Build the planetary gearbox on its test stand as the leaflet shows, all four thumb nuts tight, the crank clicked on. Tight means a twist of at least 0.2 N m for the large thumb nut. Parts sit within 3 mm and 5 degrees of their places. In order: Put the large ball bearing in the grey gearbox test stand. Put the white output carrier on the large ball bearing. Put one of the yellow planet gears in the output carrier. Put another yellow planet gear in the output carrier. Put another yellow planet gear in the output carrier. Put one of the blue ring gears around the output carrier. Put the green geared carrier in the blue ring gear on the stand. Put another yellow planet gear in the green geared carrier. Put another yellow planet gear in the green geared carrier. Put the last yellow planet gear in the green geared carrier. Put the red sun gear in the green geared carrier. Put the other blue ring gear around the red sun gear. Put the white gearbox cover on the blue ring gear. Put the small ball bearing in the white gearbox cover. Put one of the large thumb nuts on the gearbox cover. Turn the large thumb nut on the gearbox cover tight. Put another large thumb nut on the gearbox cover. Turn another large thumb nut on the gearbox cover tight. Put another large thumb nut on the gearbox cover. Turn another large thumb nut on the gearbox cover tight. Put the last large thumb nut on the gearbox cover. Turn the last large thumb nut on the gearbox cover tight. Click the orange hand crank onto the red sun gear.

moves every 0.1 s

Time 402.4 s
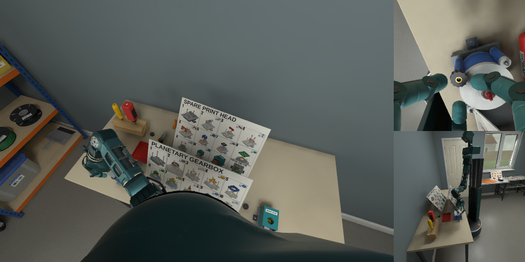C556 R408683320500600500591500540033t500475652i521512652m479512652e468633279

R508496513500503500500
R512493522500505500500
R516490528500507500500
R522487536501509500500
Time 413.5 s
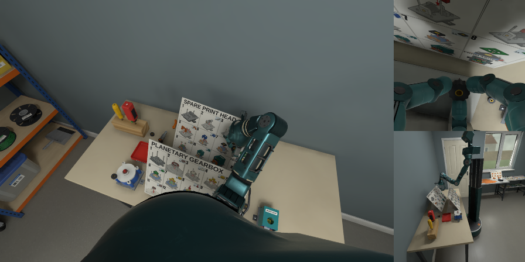C556 R538660341496600502577505437020t500481652i516509651m484509652e523636280

R454489522502488501500
R471493514501492500500
R489498505
hold
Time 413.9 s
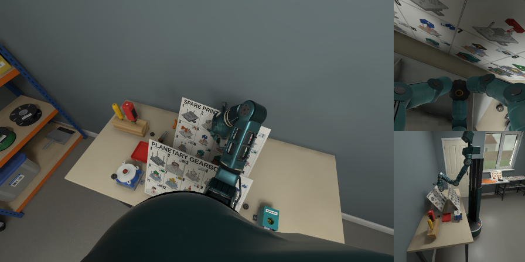C556 R526657347496600503585505447020t500481652i516509651m484509652e519634285

hold
hold
hold
R479495509501495501500
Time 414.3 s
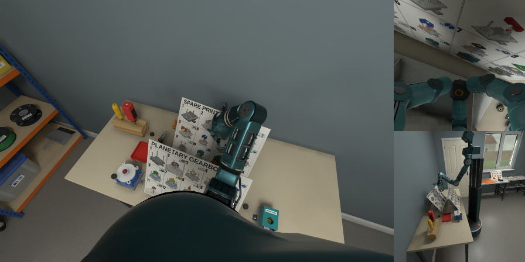C556 R526657347495600503584506447020t500481652i516509651m484509652e519635285

R458490516501490500500
R447487519501487499500
R446488518501486499500
R447488517501486500500
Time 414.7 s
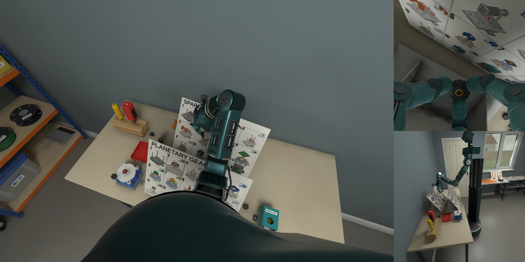C556 R506652354495600504592506462020t500481652i516509651m484509652e512632291

R448487515501486500500
R448487512501486500500
R446487510501486500500
R445487508501486500500
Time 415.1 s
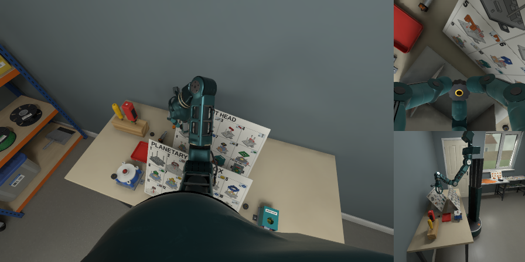C556 R484647359495600504598505482020t500481652i516509651m484509652e501627299

R445488506502485500500
R445492501501485500500
R445496495500485499500
R446500490500484499500
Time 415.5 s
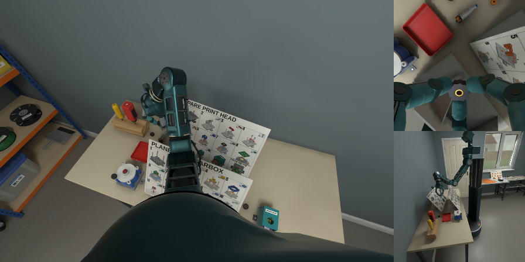C556 R464644360496600504600504500020t500481652i516509651m484509652e490623303

R447503485501483500500
R451508477501484500500
R457514470501484500500
R465521464500484500500
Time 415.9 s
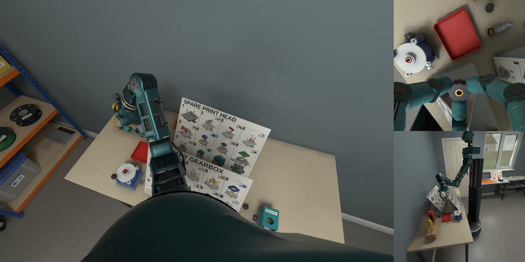C556 R440647350496600504596503527020t500481652i516509651m484509652e479624300

R472526461499485500500
R478530460499485500500
R481532459499485499500
R484534458499484499500
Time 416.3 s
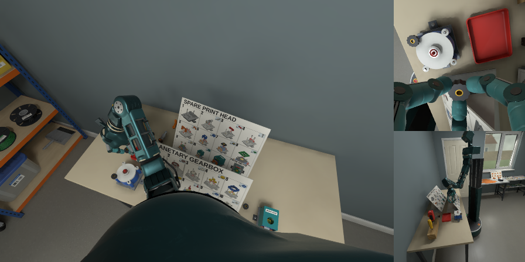C556 R430659333497600502588502548020t500481652i516509651m484509652e475631289

R486535459499483499500
R490536463499482498500
R494536468499483498500
R497531477499488499500
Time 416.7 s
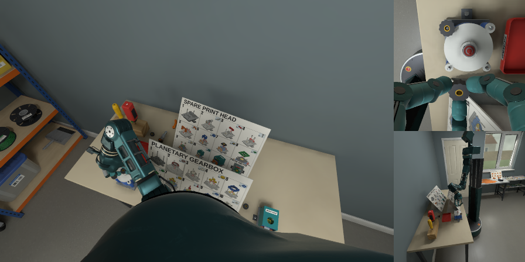C556 R426672319499600501575500566020t500481652i516509651m484509652e476636278

R499524487499494499500
R500513496
R500505499500499500500
R500500500
